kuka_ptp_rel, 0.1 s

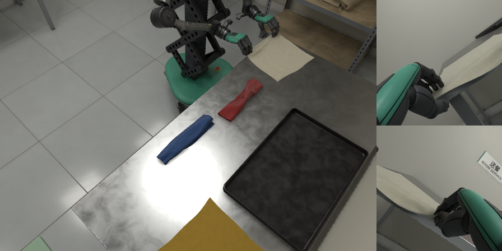R joints 32 49 -86 110 -59 -67 112, 443 -116 7, 71 6 -70, 69 7 72, 0, tips 15 48 121, 20 58 126, 4 55 125, -13 51 122, -28 52 109. L joints 8 38 -57 107 -65 -50 101, 452 86 -3, 68 -9 -73, -72 6 -69, 28, tips 16 -26 125, 21 -69 126, 4 -70 126, -13 -67 122, -27 -69 109. Torso joints 291. Base. Camera 1024 -1214 1042, -39 42 -82, 73 68 0

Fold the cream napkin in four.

R: GRIP(0.4)
L: GRIP(18.7)
L: SET_thumb({thumb_x 0.1, thumb_y -5.1, thumb_z -1.6})
L: SET_index({index_x 0.1, index_y 3.9, index_z -0.6})
L: SET_middle({middle_x 0.0, middle_y -1.6, middle_z -0.9})
L: SET_ring({ring_x 0.0, ring_y 3.8, ring_z 0.0})
L: SET_little({little_x -0.1, little_y 4.5, little_z 0.0})
